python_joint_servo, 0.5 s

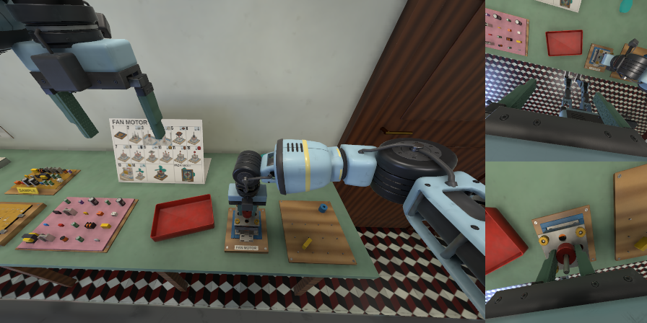R joints 103 12 -104 92 -94 76 -98, 442 -2 110, 1 -1 -100, 0 -100 1, 33. L joints 130 44 -73 108 118 -115 72, 377 212 464, 0 0 -100, 0 -100 0, 110. Torso joints 479. Base. Head 2 42. Camera 146 3 607, 74 3 -67, 3 -100 0
right.servo_j([1.803, 0.203, -1.810, 1.605, -1.641, 1.328, -1.719])
right.gripper.move(0.033)
left.servo_j([2.268, 0.774, -1.282, 1.878, 2.067, -2.000, 1.261])
left.gripper.move(0.110)
torso.move(0.479)
base.move(0.000, 0.000, 0.000)
head.move(0.034, 0.734)

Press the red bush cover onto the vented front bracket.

right.servo_j([1.801, 0.201, -1.806, 1.596, -1.629, 1.333, -1.738])
right.gripper.move(0.047)
left.servo_j([2.263, 0.774, -1.284, 1.878, 2.064, -1.998, 1.259])
